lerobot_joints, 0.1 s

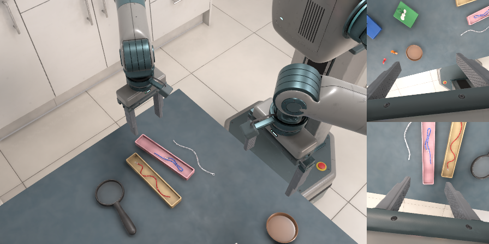R joints 95 14 -91 80 -86 91 -34, 667 -21 140, 0 0 -100, 99 16 0, 80. L joints 118 55 -100 107 -71 97 -128, 547 333 277, 0 0 -100, 0 -100 0, 128. Torso joints 646. Camera 938 575 1017, -33 -49 -81, -83 56 0
{"right_j1.pos": 94.5, "right_j2.pos": 14.4, "right_j3.pos": -91.0, "right_j4.pos": 79.6, "right_j5.pos": -85.9, "right_j6.pos": 90.9, "right_j7.pos": -33.7, "right_grip.pos": 62, "left_j1.pos": 118.2, "left_j2.pos": 55.2, "left_j3.pos": -100.5, "left_j4.pos": 107.1, "left_j5.pos": -71.2, "left_j6.pos": 97.5, "left_j7.pos": -128.3, "left_grip.pos": 100, "t1.pos": 645.7}

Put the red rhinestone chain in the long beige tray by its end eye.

{"done": true}
